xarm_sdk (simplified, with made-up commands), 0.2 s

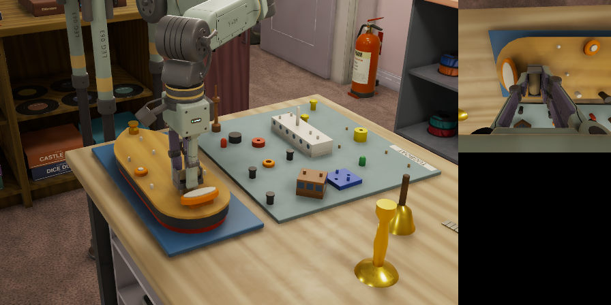R 805 -248 89, 0 0 -100, -100 7 0, 23. Base. Camera 1593 -656 587, -75 47 -46, 53 85 0
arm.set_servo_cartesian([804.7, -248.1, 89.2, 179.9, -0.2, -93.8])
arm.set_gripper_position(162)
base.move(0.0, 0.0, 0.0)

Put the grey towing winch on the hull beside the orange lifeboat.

arm.set_servo_cartesian([804.7, -248.1, 86.2, 179.9, -0.2, -93.5])
arm.set_gripper_position(93)
base.move(-0.1, 0.1, 0.0)
